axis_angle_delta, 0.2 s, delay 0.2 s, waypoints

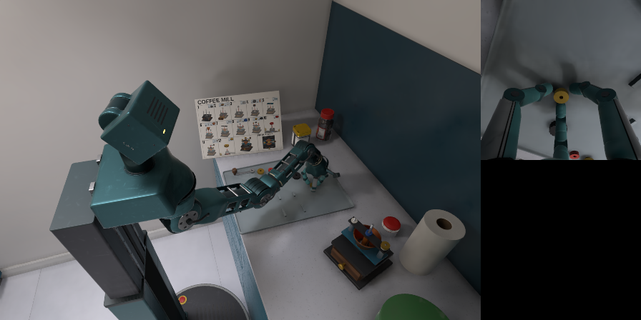R 630 288 22, 0 0 -100, -99 -12 0, 33, tips 0 -25 153, 21 12 152, -22 12 152. Base. Camera 179 -502 991, 12 72 -68, 98 -20 -4

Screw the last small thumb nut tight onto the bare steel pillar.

position: 0.0 0.0 0.0; rotation: -0.52 0.85 -0.07 0.7; gripper: 0.8; thumb: 0.0 0.9 0.0; index: -0.7 -0.3 0.0; middle: 0.7 -0.3 0.0
base: 0.0 0.0 0.0
